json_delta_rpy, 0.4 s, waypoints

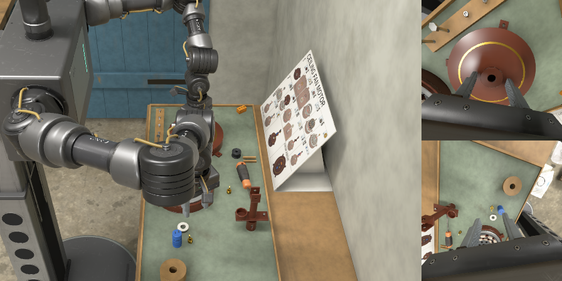R 436 -254 209, 0 0 -100, -86 -50 0, 46. L 446 210 63, 0 0 -100, 69 73 0, 62. Base. Camera 405 -1148 1294, 5 73 -69, 100 -4 4

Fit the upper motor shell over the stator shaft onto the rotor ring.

{"right": {"position": {"x": -0.2, "y": 0.0, "z": 0.1}}, "left": {"position": {"x": -0.5, "y": 0.0, "z": -6.9}, "rotation": {"roll": -0.1, "pitch": -0.1, "yaw": 0.0}}}
